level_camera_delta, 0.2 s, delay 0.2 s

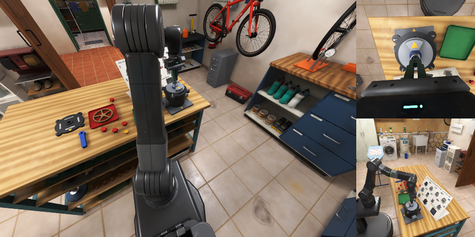R -20 384 682, 0 100 0, -82 0 -57, 8. Base. Camera 586, 0 74 67, 100 0 0

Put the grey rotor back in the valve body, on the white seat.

R501509500500501500492 B500500500
